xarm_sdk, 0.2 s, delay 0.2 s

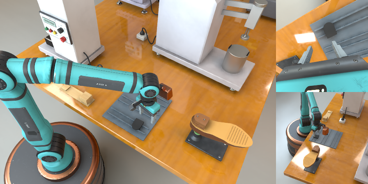R 566 172 111, 1 0 -100, -86 51 -1, 66. Base. Camera 662 -421 1001, -15 63 -76, 97 25 1
arm.set_servo_cartesian([565.5, 171.9, 111.1, -179.5, -0.1, -120.6])
arm.set_gripper_position(511)
base.move(0.0, 0.0, 0.0)

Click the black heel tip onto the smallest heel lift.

arm.set_servo_cartesian([516.7, 168.3, 56.8, -179.9, 0.2, -105.8])
base.move(0.1, 0.0, 0.0)
